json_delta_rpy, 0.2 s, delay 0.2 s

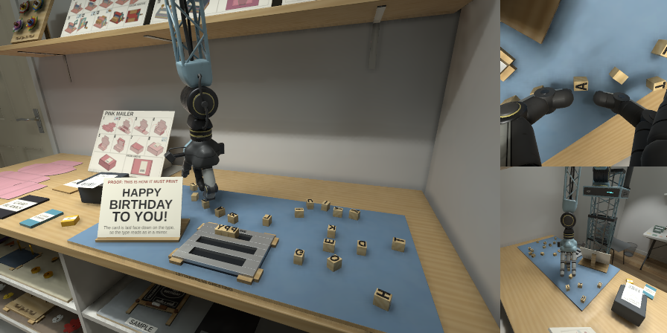R 677 140 57, 11 8 -99, 76 63 14, 26, tips 0 -26 158, 30 124 158, 0 24 160, -30 124 158. Camera 16 -167 374, 92 22 -31, 23 -97 -3

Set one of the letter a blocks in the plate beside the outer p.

{"arm": {"position": {"x": -0.4, "y": 0.3, "z": -9.4}, "thumb": {"thumb_x": 0.0, "thumb_y": 1.4, "thumb_z": 0.0}}}
